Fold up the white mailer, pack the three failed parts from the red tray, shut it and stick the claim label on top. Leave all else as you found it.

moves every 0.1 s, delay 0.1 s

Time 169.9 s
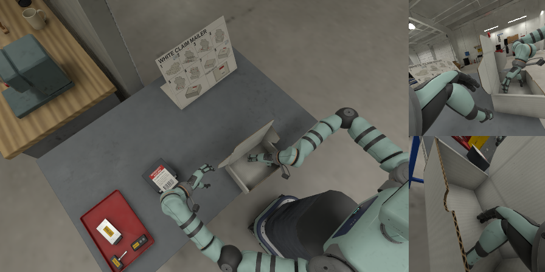C569 R571770316497600501405497530080t513490602i518589604m503589605e655718351 L509736292566574514482535408055t512494605i518427606m503427606e527726218

L495499519495488487500e505504516
L498500521495489487500e504503515
L500502522495490486500
L502502523496490486500
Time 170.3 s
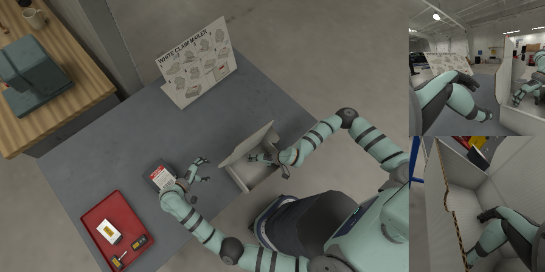C569 R571770316497600501405497530080t513491602i518589604m503590605e655718351 L507735301577560521504528404055t512494605i518427606m503427605e528727225

Rt499504501 L504503523496490486500
L505504523496491485500
L507505523497491484500
L508506522498492485500
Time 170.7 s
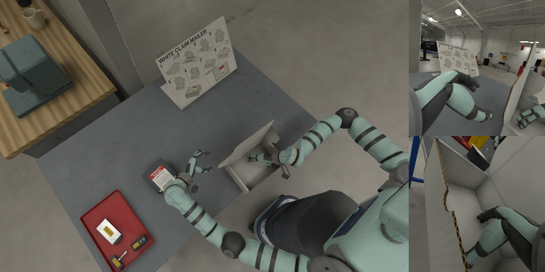C569 R571770316497600501405497530080t513490602i518589604m503589605e655718351 L508736311585543530524519405055t512494605i518427606m503427605e530729229

Rt499504500m501490502 L505503514499495491500
hold
hold
hold
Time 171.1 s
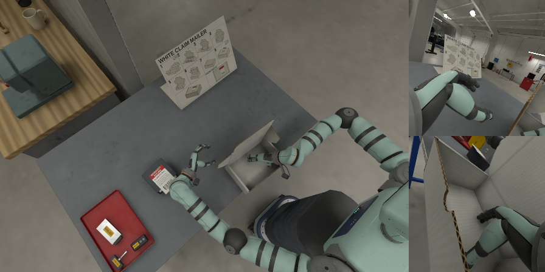C569 R571770316497600501405497530080t513491602i518589604m503590605e655718351 L510737317588531536533513407055t512494605i518427606m503427605e533732231

hold
hold
L501500500
Rt499504501
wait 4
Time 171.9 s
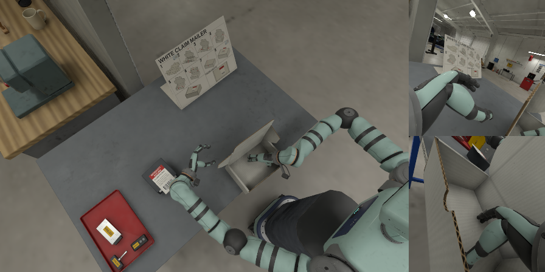C569 R571770316497600501405497530080t513491602i518589604m503590605e655718351 L510737317588531536533513407055t512494605i518427606m503427605e533733231

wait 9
Rm501490502
Rm501490503
hold
hold
hold
Rt499503500m501490502
hold
hold
hold
hold
R501509501499501498500
R500507502499502498500 L502499499
R500509501m501491502 L510499494499500500500
R502511501m500492502 L518498488
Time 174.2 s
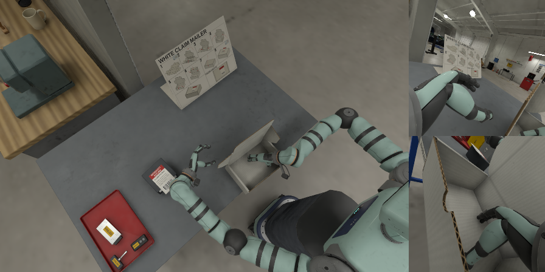C569 R571770316497600501405497531080t513491602i518589604m505588605e655718351 L511737317588531536533513407055t512494605i518427606m503427605e533733230

R502512500 L518498485
Rm499494502 L514499485
R502512501t500503501 L513500486
Rt501503501 L515500488
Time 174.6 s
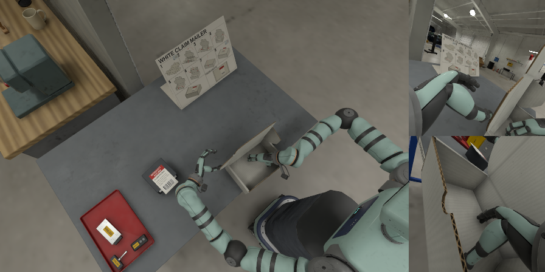C569 R570770316497600502405496532080t512491602i518589604m504588605e655718351 L518737311588532536534513407054t512494605i518427606m503427605e533740219

Rm499495502 L518499491t501502500
Rt501504501 L521499493
Rm499496502 L523499497t503504500
Rt502503501m499497502 L524499502500500500500
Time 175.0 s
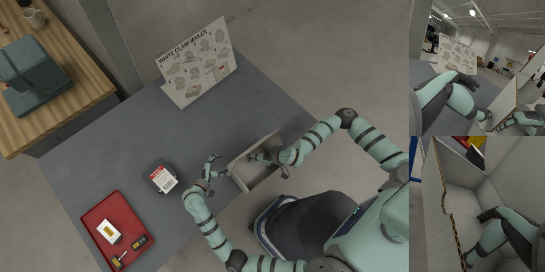C569 R570770316497600502405497531080t512491602i518589604m504587605e655718351 L525737306588532536533513407052t510492605i518427606m503427605e535745211

L524500507t504505500
Rt502503500 L523499510t503500500i499501500m500503500
Rm499498501 L520500512t501497500i499503500m500504500
L517500513t500496500m500505500
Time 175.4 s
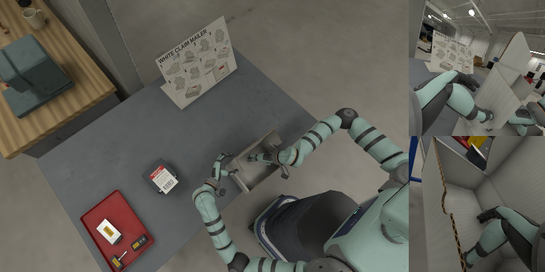C569 R570770316497600502405497531080t512491602i518589604m504588605e655718351 L535737308588532536533513407055t513495605i518427606m503427606e537748209

L512500512t500501500i500503500m500504500
Rt503502501m498498502 L507500509i500503500m500505500
L505500508i500504500m500503500
Rm498499502 L504500507i500504500m500504500
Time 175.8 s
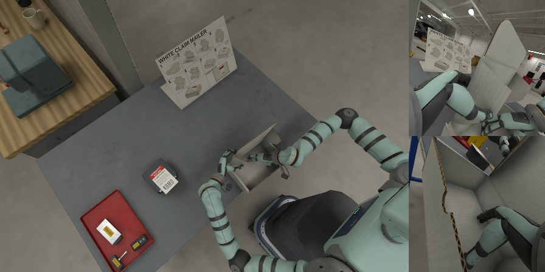C569 R570770316497600501405497531080t512491602i518589604m504588605e655718351 L541737312588532536533513407050t512494604i517431606m503433606e539749212

L503500506i500505500
Rm498500502 L503500506t501495500i500503499
L502500505t501491500i500503499m500501499
R502512501 L501501505t501490500i500503499m500503499
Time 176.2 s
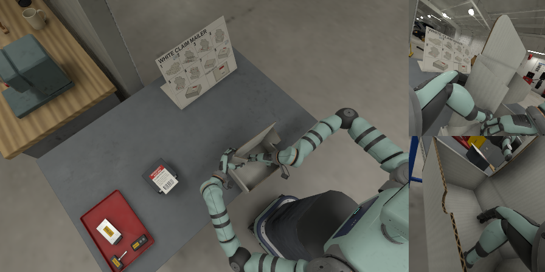C569 R570770316497600501405497531080t512492602i518589604m504588605e655718351 L542737315588532536533513407046t512495604i517436605m503437606e539749214

Rt504502500m498501501 L501501505t500492500i500503500
L501500505t500494500i500504500m500504500
L501500505t500493499i500505500m500504500
Rm497501501 L500500504t500492499i500505500m500504500
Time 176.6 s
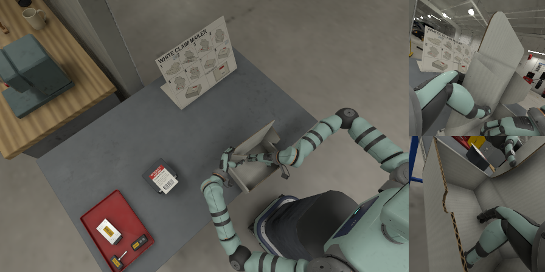C569 R571770316497600501405497531080t512492602i518589604m504589606e655718351 L543737316588532536533513407034t513487605i517440605m503440605e539749215

L500500504t500491498i500506499m500505499
L500500504t500490498i500507498m500505499
Rm497501501 Lt500490498i500507498m500505499
Rt505501500 Lt500494499i500505499m500503500
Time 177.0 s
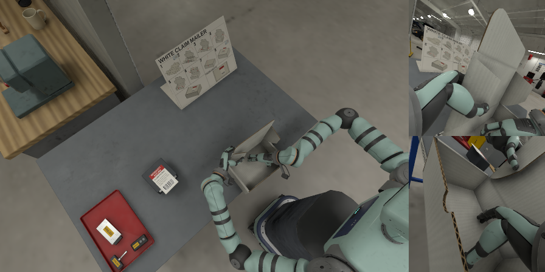C569 R571770316497600501405497531080t512492602i518589604m504589606e655718351 L543737318588532536533513407022t513480603i517446604m503446604e539749217

L500500499t500501500i500500501m500499500
Rm497502500 L499500497t500505501i500497501m500496501
L499499495t500505500i500496500m500495500
L498499494t500504500i500497500m500496500
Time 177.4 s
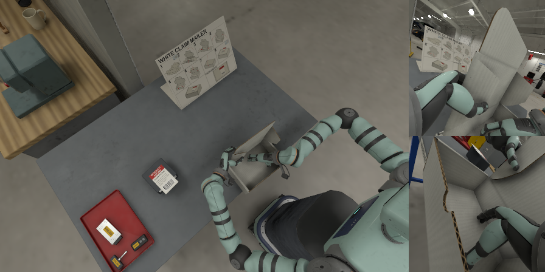C569 R571770316497600501405497531080t512492602i518589604m504589605e655718351 L543737317588532536534513407021t513480603i517445605m503447604e539749216

Rm497502501 L496499492t500503500i500498500m500496500
L495499490t500505500i500494500m500493500
Rt505502501 L493499490t500512501i500487500m500485501
Rm497503501 L491499490t500514500i500486499m500484500
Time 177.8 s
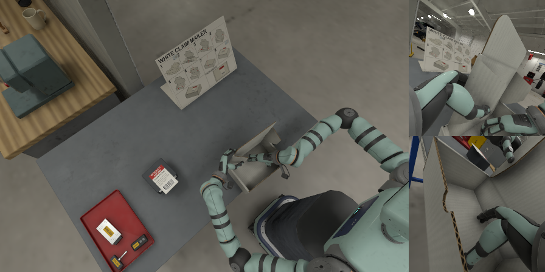C569 R571770316497600501405497530080t513492602i518589604m504589605e655718351 L541737313588532536534513407035t513486604i518438605m503440604e539749212

L489499490t500512500m500491501
L487499491t500508499i500498500
L485500492t501500500m500501500
L482500491t500496501
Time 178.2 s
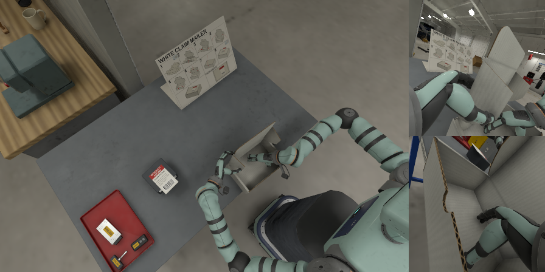C569 R571770316497600501405497531080t512492602i518589604m504589605e655718351 L537737309588532536533513407063t512501604i518425605m503426605e538748209

Rt505501500 L480500489t500495501
Rm496503501 L481500489t500495500i500501500
L488499494
hold
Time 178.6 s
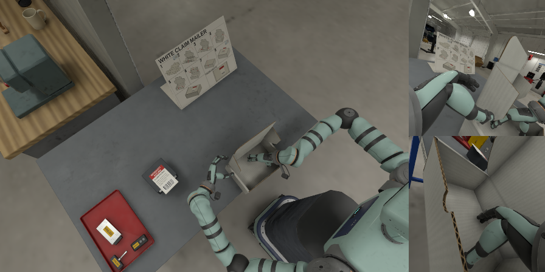C569 R571770316497600501405497530080t512492602i518589604m504589605e655718351 L529737304588532536533513407057t513496605i518427605m503427605e536746208

Rt505501500 L500500501
hold
Rm497504500
Rm497504501
hold
L499500502
Rm497504500
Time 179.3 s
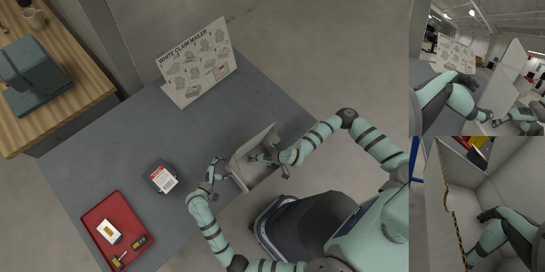C569 R571770316497600501405497530080t512492602i518589604m503589606e655718351 L528737303588532536533513407055t513494604i518427605m503427605e536746208

Rt504501501
hold
Rt504502501m497504500
L500500500
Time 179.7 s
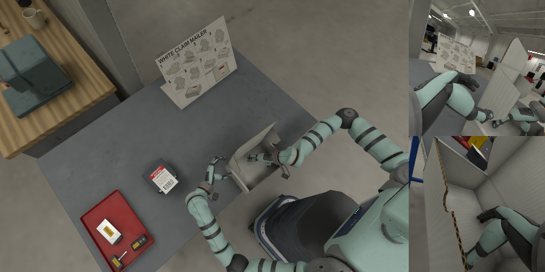C569 R571770316497600501405497531080t512492602i518589604m503590605e655718351 L527737303588532536533513407055t513494604i518427605m503427605e536746208

hold
hold
Rt504501500
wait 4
Rm498502501
hold
hold
Rm499502501
hold
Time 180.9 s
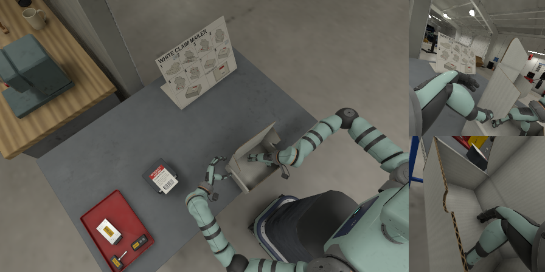C569 R571770316497600501405497531080t513492602i518589604m503590605e655718351 L527737303588532536533513407055t513494604i518427605m503427605e536746208

Rm499501501
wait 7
Rm499500500
hold
Rm499500501
hold
hold
hold
hold
Rt504502501
Rm498499502
hold
hold
hold
